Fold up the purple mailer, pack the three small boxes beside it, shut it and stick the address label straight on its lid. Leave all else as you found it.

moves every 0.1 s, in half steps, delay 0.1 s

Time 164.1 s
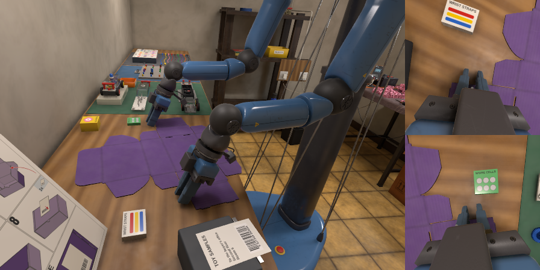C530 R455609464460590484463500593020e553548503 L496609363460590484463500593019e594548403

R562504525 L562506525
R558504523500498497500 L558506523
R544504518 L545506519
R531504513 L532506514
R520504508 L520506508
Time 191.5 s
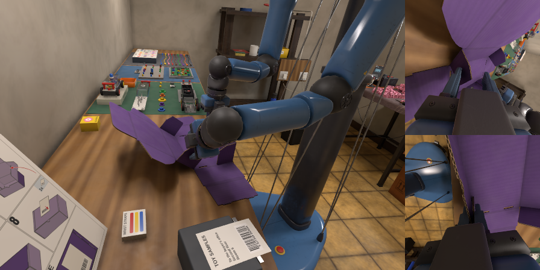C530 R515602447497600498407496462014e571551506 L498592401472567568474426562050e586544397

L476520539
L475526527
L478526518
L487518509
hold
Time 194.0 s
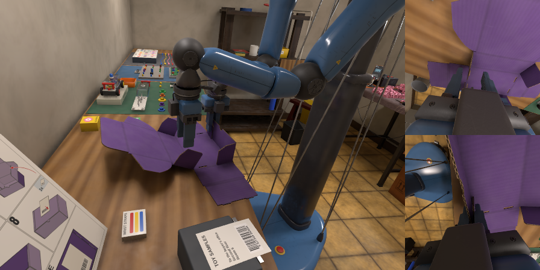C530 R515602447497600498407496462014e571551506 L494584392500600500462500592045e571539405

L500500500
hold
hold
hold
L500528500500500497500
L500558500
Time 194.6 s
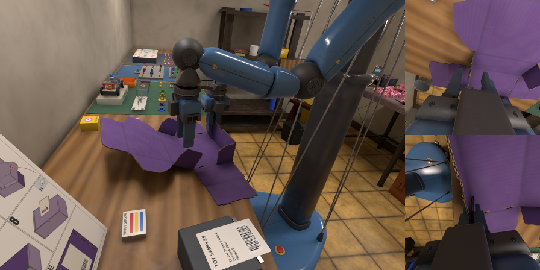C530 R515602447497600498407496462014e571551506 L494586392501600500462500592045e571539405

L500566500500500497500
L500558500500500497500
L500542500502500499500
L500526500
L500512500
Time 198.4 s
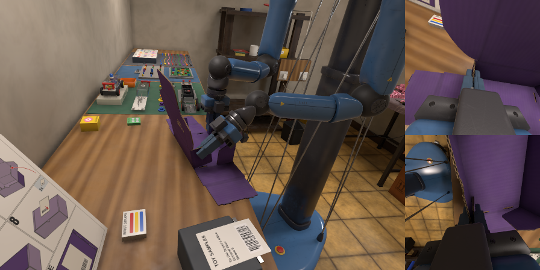C530 R515602447497600498408497462014e571551506 L504597396425558468461500592006e627551412

L511504505491502521500
L506504505495502513500
L505504504497500507500
L504508502
L504508502498500504500
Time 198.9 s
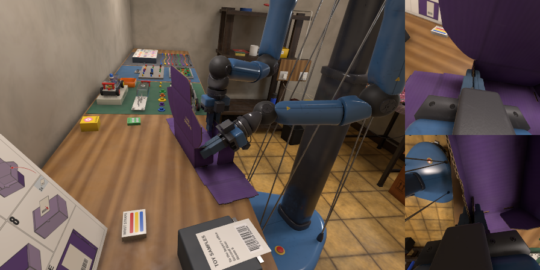C530 R515602447497600498408497462013e571551507 L506597397419548466461500592006e631550412

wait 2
R499500498500500500540
R499500498500500500540
R499500498500500500540
R499500498500500500540
R499500498500500500535
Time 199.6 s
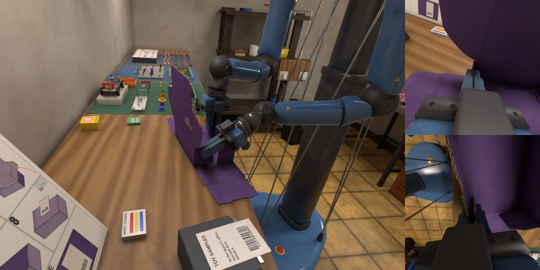C530 R515602447497600498407496462032e571551507 L506597398419548467462500593006e631550412

hold
hold
hold
hold
hold
R500494500497500500500
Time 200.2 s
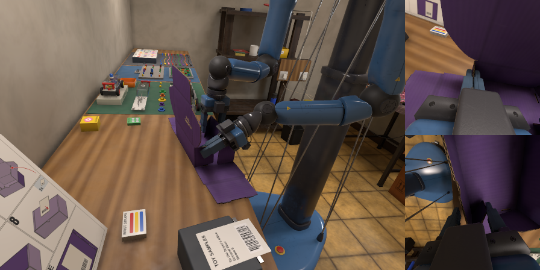C530 R515602447497600498407496462060e571551506 L506597398419548467462500593006e631550412

R497464500485500496500
R492432503473500492500
R487426509469502490500
R484440516470506489491
R478460525478518489500
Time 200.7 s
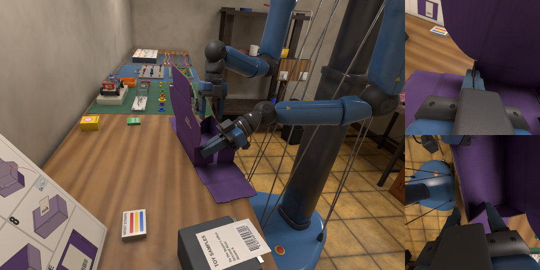C530 R513587449503597476406495465059e572551509 L506597398419548466462500592006e631550412

R474478533486528488485
R472486537488532486500
R472490540488534486480
R471492542489534488500
R471492542489532488493 L503508493500500503500
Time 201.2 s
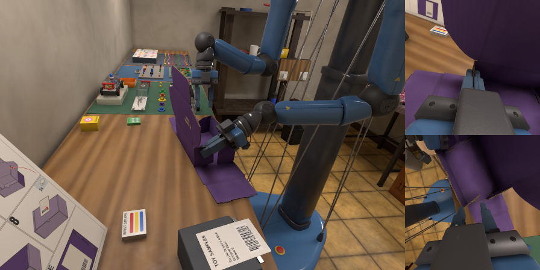C530 R505583459505592462400504495037e572551511 L506597398419548466462500592006e631550412

R470492541490532485500 L504508492505500504500
R468494542490532485493 L506508488510498508500
R468492542489534488500 L506508488513498508500
R470490541489534488493 L506508488514500510500
R470492541489532488500 L506508488514500510500
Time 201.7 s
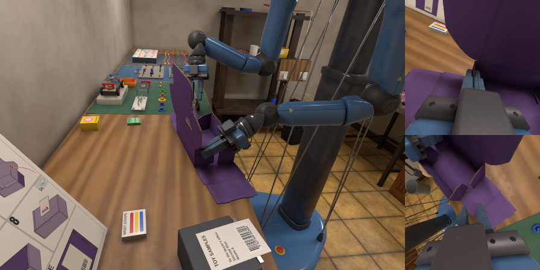C530 R497581471503587451405518525016e571551512 L506597397417548472462489592006e633550413

R468492542489532488493 L506508488514498510500
R468492542490532485500 L507510485513498508500
R468492542490532485497 L506510488513498508500
R468494542489532488500 L505508489
R470498538489534488495 L504508492
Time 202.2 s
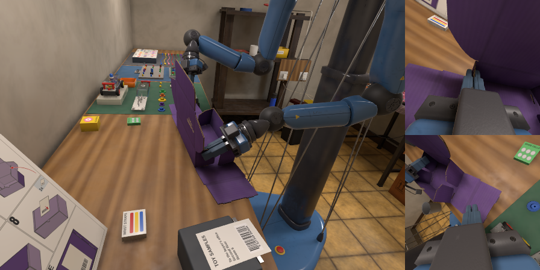C530 R488579483497581441419533549002e567551513 L507597395415547477463476590006e634550414

R476508529488534486500
R479516522489532488500
R483524514489532488500
R486528508488534486500
R486532505488534486500
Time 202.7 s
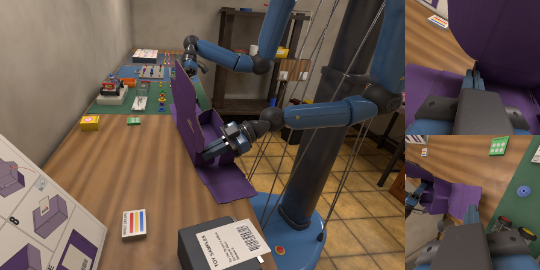C530 R482584488487575435443549567000e568551514 L507597395415547477463476590006e634550414

R487534506491532487500
R489534505489532488500
R488532504489530488500
R492520503494520492500
R498506501
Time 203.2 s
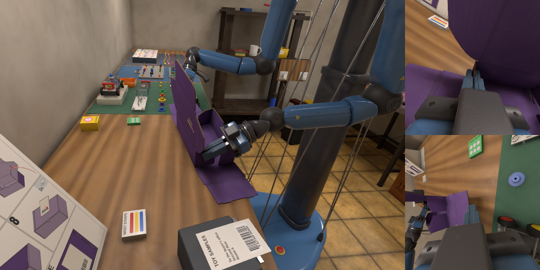C530 R479592489478571433468560574000e571551514 L507597395415546477463476590006e634550414

hold
hold
hold
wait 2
R500500500 L504508492501500504500
hold
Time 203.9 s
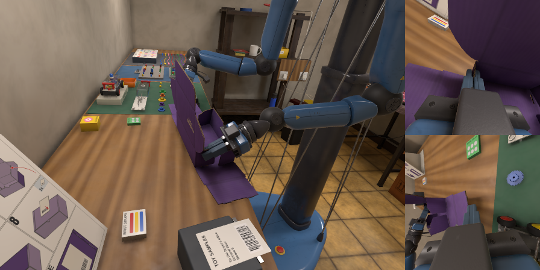C530 R479592489477571433469560574000e571551513 L507597395414546477463475590006e634550414

R498502497 L505508494502498503500
R495516482 L504508495
R490530468
R487534460
R487530460
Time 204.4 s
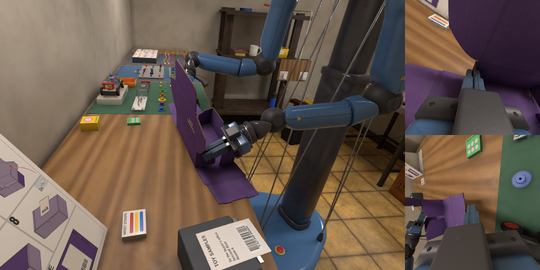C530 R477597483477571433468560574000e570551513 L507597395414546478463474589006e635550414

R494498467497500500500 L502508496496498501500
R505466472 L499508498493500500500
R510450476497500500500 L497508500494500499500
R509446479496500498510 L497508500494500499500
R508448477496500498500 L498508501494500499500
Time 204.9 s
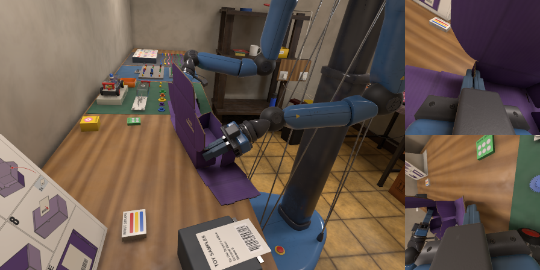C530 R478589477478569431469562572000e570551513 L507597395415546475462480590006e634550414

R509452474496500498531 L497508502492500499500
R513458469496500498500 L498508504488500496500
R515466462496500498540 L498508504485500496500
R517482454494500499533 L497508502488498496500
R520496449494500499528 L496508501489498498500
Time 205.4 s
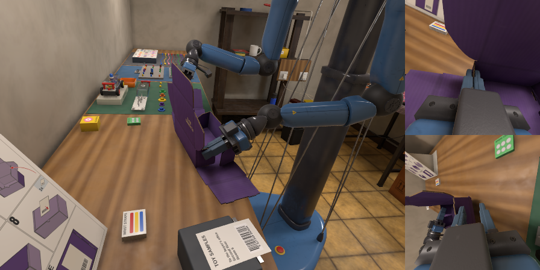C530 R482579467479567429470565570047e573551512 L507597396417547471462491592006e633550413

R522504448 L497508500490498497500
R520508449 L497508500492498499500
R519514450 L497508500493498497500
R520516452 L497508500494500499500
R520516452 L499508498494500499500
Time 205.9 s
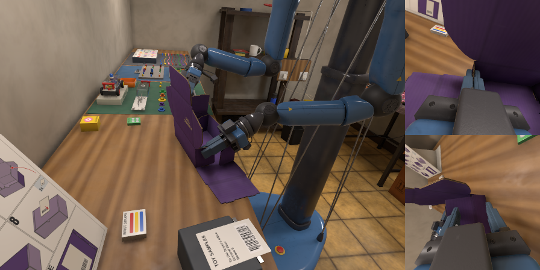C530 R488582454479566428470566569061e578551513 L506597397418547467462498592006e632550412

R520518452503500500506 L498508497494500499500
R519524455507498503500
R517534461515498507510
R510546473523500508500
R506552484527500510492
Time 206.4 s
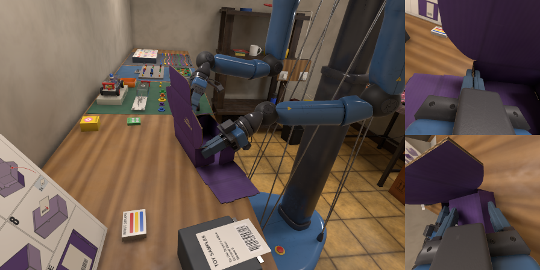C530 R492590443476573436467556576071e579551514 L506597398419547466462500592006e631550412

R501552492531500513500
R500550497532500511478
R497538502531500513500
R500534503531498513490
R498530504532498511490
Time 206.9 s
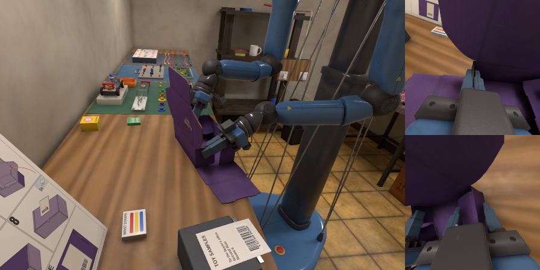C530 R492600444465585460462526589048e577551513 L506597397419547466462501592006e631550412

R495522506531500510470
R494516509526500509500
R496510508517500507490
R495508506512500504490 L497508500
R494508509510500500490
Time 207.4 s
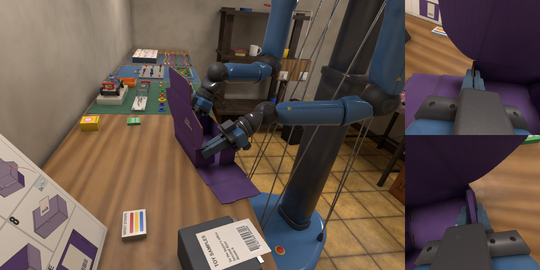C530 R491602446457588478460503592023e575551512 L506597397419547466461501592006e631550412

R494508509507502500490
hold
hold
R496508508506502501490
R495504506506502501490
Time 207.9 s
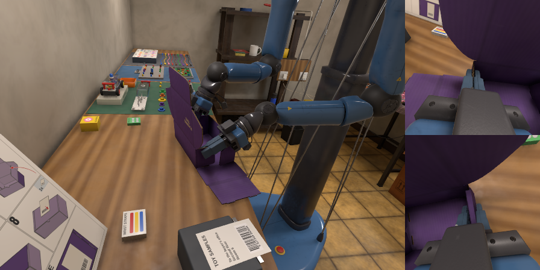C530 R491602446457588479460503592019e575551512 L506597397419547466462501592006e631550412

R496498505506502501490
R496498505506502501491
R497500502506502501492
R497500502503500500492
R497500502503500500492
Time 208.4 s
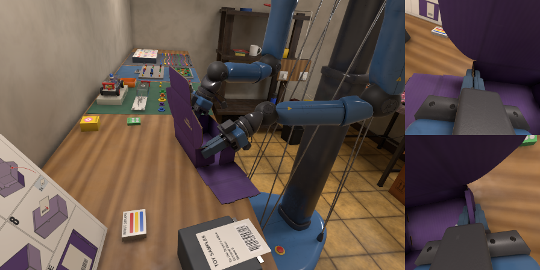C530 R491602447457588480460502592015e576551512 L506597397419547466462501592006e631550412

hold
hold
hold
hold
R497498500
R497496500
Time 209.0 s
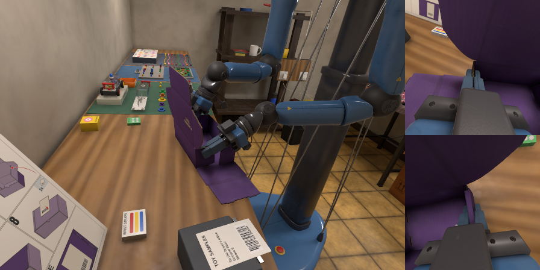C530 R491602447457588480460501592014e575551512 L506597397419547466462501592006e631550412

hold
hold
hold
hold
hold
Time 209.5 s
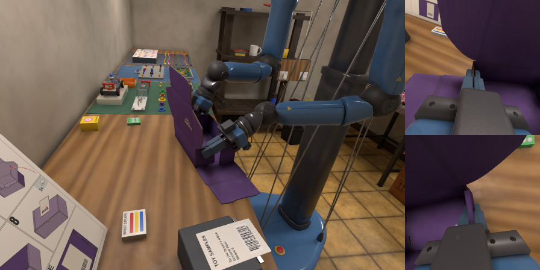C530 R490601447456588481460500592013e575551512 L506597397419547466462501592006e631550412

R499518498499502498507
R499536498
R500540500499502498507
R500548500
R499544498500502497507
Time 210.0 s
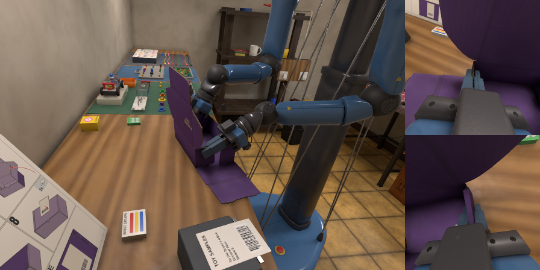C530 R490606447456588481460500592015e575551512 L506597397419547466462501592006e631550412

R502540499
R500536500500500500500
hold
hold
hold
hold
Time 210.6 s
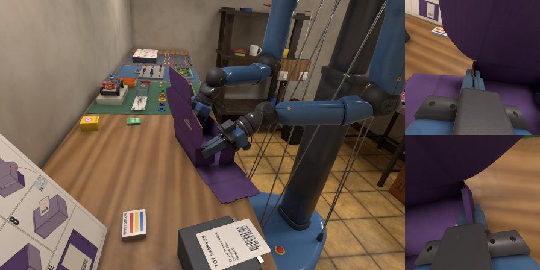C530 R491607447458589482460500592014e574551511 L506597397419547466462501592006e631550412

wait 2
R499530498
R498516497
R498502497
R498500497
R498500497
hold
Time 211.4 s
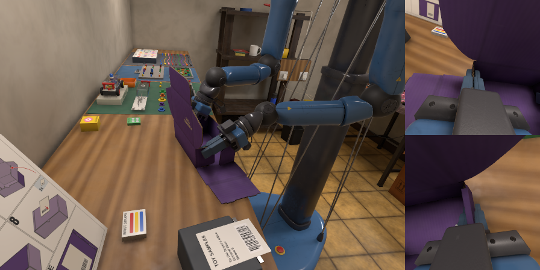C530 R491607447458589481460500592014e575552511 L506597397419547466462501592006e632550412

hold
R498502497500502503490 L498508497501500502529
hold
hold
hold
hold
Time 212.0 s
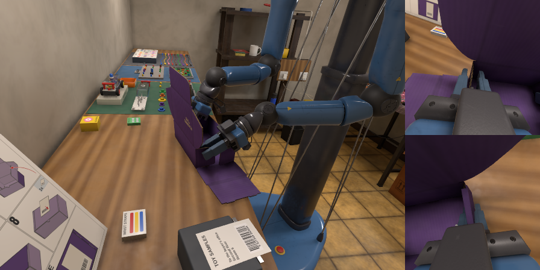C530 R490607447458589482460500592013e575551511 L506597398418547467462500593035e631550412

L499506496498498501500
hold
hold
L507496500
L518478505
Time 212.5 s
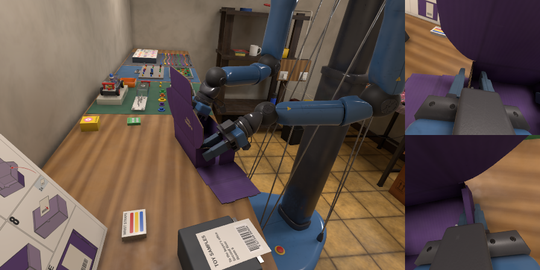C530 R490607447458589482460500592013e575551511 L507596398419547466462500593035e632550412

L526462506
L529456509
L533450506502500499500
R500502500498500501500 L545438498504500499500
R500502500496500501500 L546448482512502496492
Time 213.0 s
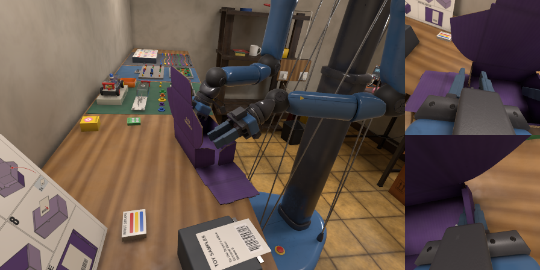C530 R490607447458589481460500592013e575551511 L516583399419548467462499592035e643548410

R500502500493500500500 L535474466521504492500
R498502501492500499500 L524494454526506492485
R500504503490502497500 L519502447528506490500
R498502501489502498500 L518504446528506490493
R500502500488500496500 L518506441529508489500
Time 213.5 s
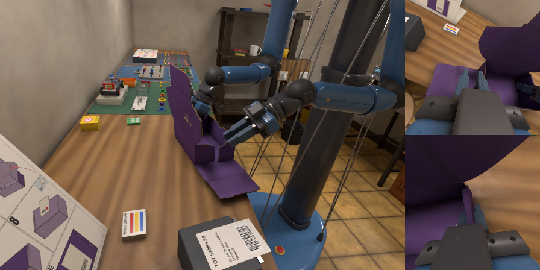C530 R490607447460588475461508592013e576551512 L524580387422560484466480592013e645546422

R498502501488500496500 L521506436534508489495
R498504501488500496500 L522504431535508490500
R498504501488500496500 L524506430534508489494
R498502501492500499500 L523508432535508488500
L524512437535508488500
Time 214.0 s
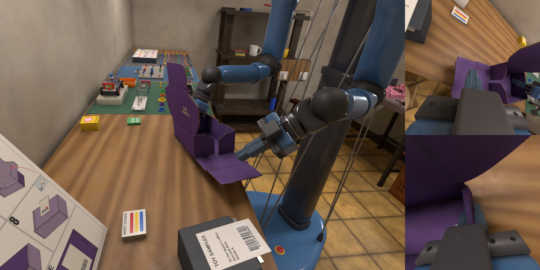C530 R490607448464587467461518590013e577551513 L530582369428569511469455584000e625551422

R500502500497500502500 L520538452535508488500
L515574472532508487500
L509570489523506491500
L503532498509502496500
L500506500
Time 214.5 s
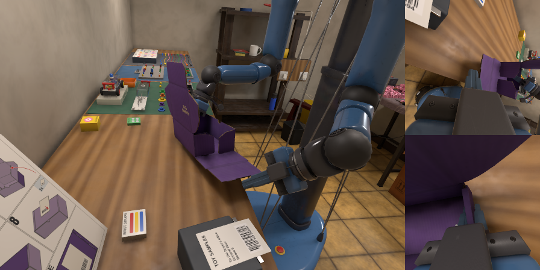C530 R490607448464587466461519590013e577551513 L533594361435569532470438572000e615551410

hold
hold
L489510505
L473524514
L464534518
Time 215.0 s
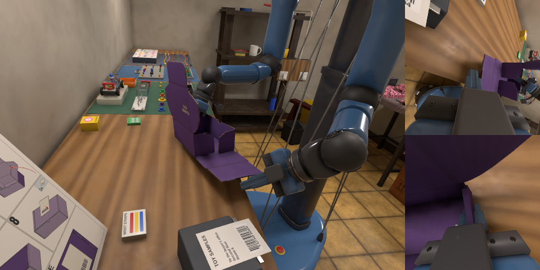C530 R490607448464587466461519590013e577551513 L531597363435569532470438573000e615551409

L461536520
R500504500500500503500 L468510520
R500504500502500503500 L481472518503500500500
R500504500503500505500 L491448516
R500504500503500505500 L493444515504500502510
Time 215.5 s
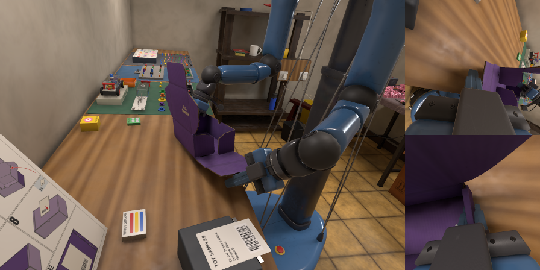C530 R490607448463587468461517591013e577551513 L524595368435569532470438572000e614551409

R500504500502500503500 L493446517504500502509
R500504500505500504500 L491450521503500500530
R500504500508500504500 L487454526503500500500
R502504499509500506500 L486458532501500502540
R502502499509500506500 L483470541502500503500
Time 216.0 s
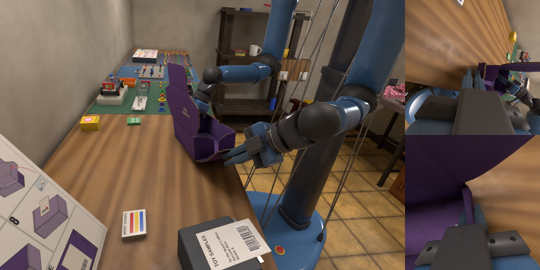C530 R490607447462588472461512591013e576551512 L521582374435568534470436571008e615551411

R500502500509500506500 L480484548504500502540
R500504500509500506500 L478496552503502500539
R500504500508500504500 L478504552501502502526
R500504500506500505500 L478508552501500502500
R500502500505500504500 L480510551500500500513
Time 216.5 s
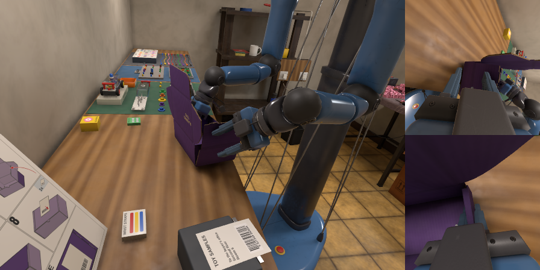C530 R490607447459588478460504592013e575551512 L515581388434566535471434569062e618551414

R500502500505500504500 L480512551
R500502500505502504500 L478514552500500500504
L480520548496500498500
L483528541489500495505
L487540531481500491500
